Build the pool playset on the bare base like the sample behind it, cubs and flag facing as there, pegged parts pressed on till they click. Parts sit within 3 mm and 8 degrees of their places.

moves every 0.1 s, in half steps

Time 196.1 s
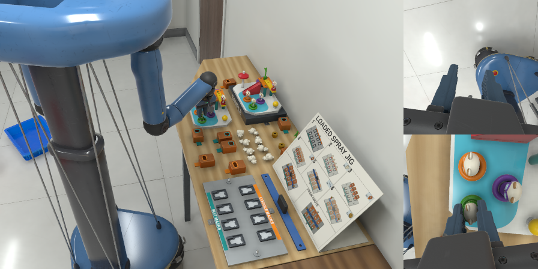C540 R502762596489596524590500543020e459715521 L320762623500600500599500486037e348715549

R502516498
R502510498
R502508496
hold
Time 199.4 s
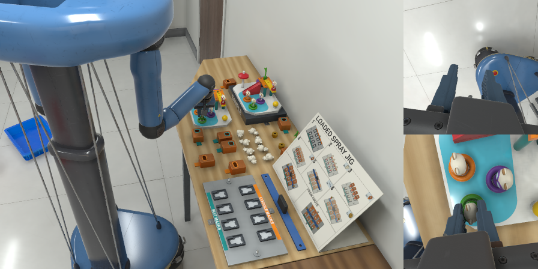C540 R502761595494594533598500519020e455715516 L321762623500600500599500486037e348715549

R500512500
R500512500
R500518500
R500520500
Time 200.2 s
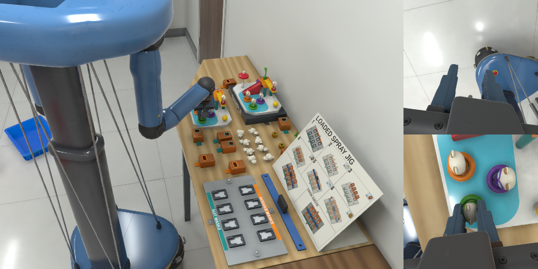C540 R502763595493594533598500519020e454715516 L320762623500600500599500486037e348715549

R500500500
hold
hold
R500500500500500498511
hold
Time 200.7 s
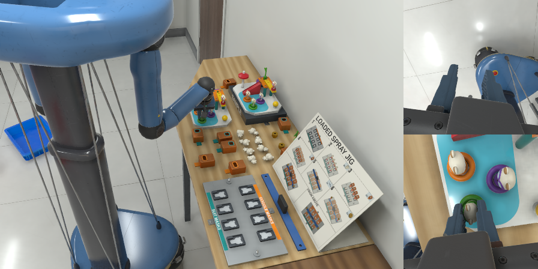C540 R502763595494594533598500518020e454715515 L321762623500600500599500486037e348715549

R500500500500500500500
hold
hold
hold
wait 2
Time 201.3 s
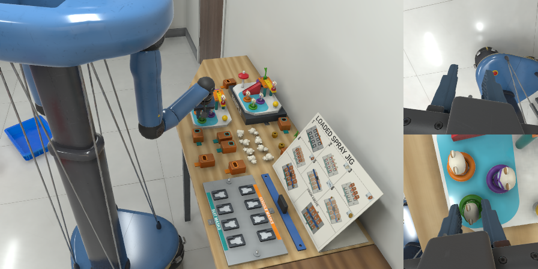C540 R502763595494594533598500518031e454715515 L321762623500600500599500486037e348715549

R500492500
R500480500
R502458498
R508442497500502500500
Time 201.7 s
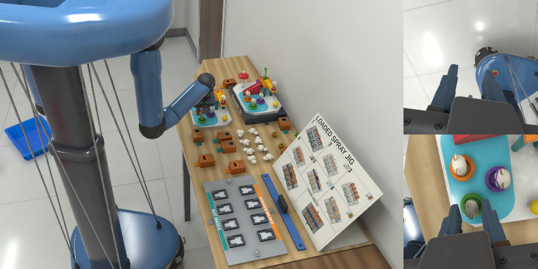C540 R503757595494594533598500518031e455715516 L321762623500600500599500486037e348715549

R531446489500510500500
R556462480500516500500
R586482469500524500500
R611494462500530500500
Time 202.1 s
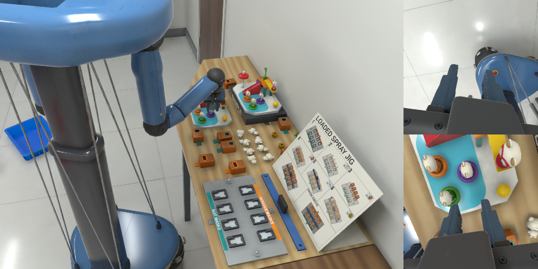C540 R518750589499594534600500503031e458715520 L321762623500600500599500486037e348715549

R623500457500534500500
R628500453500536500500
R628500453500536498500
R628500451500536498500
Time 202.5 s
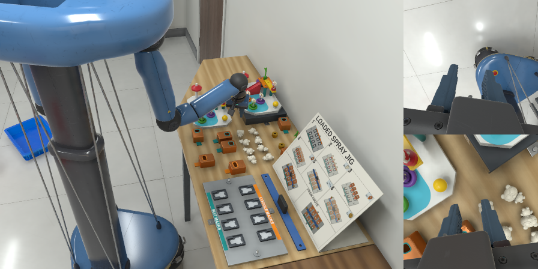C540 R546750579508594534597500477031e470714525 L321762623500600500599500486037e348715549

R628500451500536498500
R630500454500538498500
R630500452500538498500
R630500452500536498500
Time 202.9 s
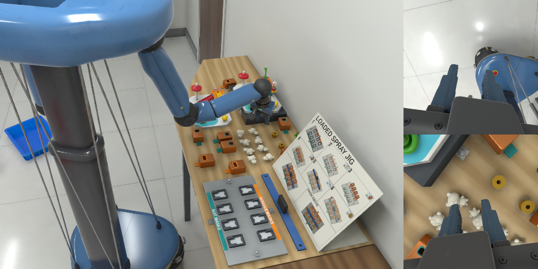C540 R574750569517594531587500451031e486710528 L321762623500600500599500486037e348715549

R628500453500536498500
R623502455500536498500
R609510459500532498500
R588514465500524498500
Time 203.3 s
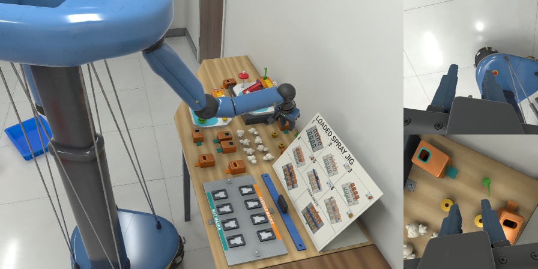C540 R599751559524593526573501431031e505701528 L321762623500600500599500486037e348715549

R554512480500516498500
R527508491
R508506497498504500500
hold
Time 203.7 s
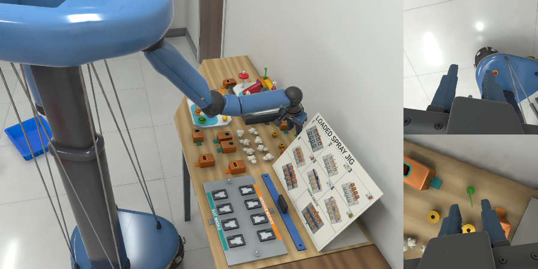C540 R605753557526594524568500427031e511697528 L321762623500600500599500486037e348715549

hold
hold
R502504502
R504510504
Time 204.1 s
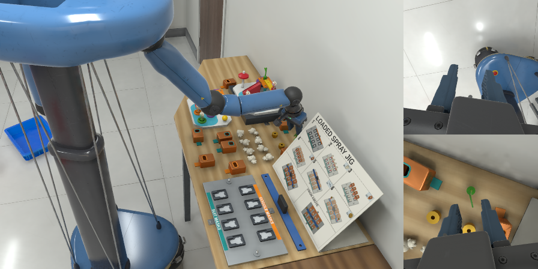C540 R605754557526594524568500427031e511697529 L321762623500600500599500486037e348715549

R509526509
R513540511500498500500
R515550514
R516554516
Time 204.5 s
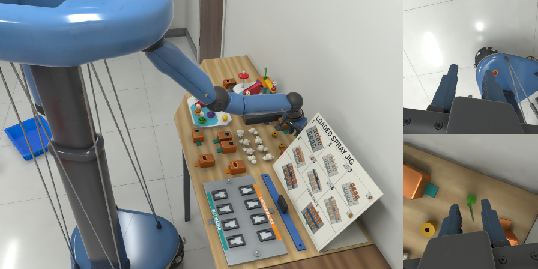C540 R607762560525594524569500428031e515694530 L321762623500600500599500486037e348715549

R517552514
R513546511
R507530507
R504514502
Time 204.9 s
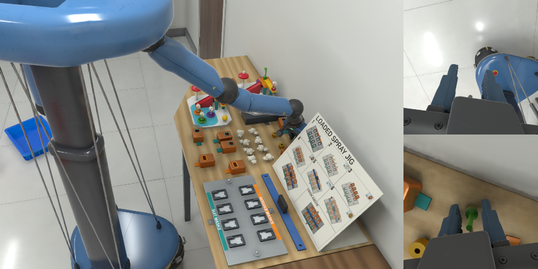C540 R610772562526594524569500428031e523686533 L321762623500600500599500486037e348715549

hold
R500500500
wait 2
R500500500500500500469
hold
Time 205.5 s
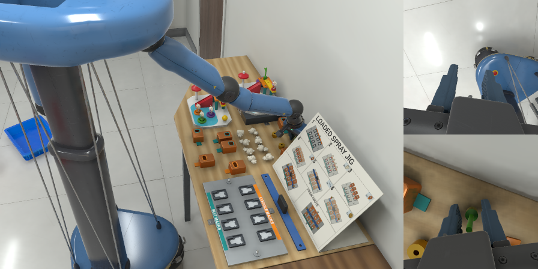C540 R610772562526594524569500428031e524685533 L321762623500600500599500486037e348715549

hold
hold
hold
hold
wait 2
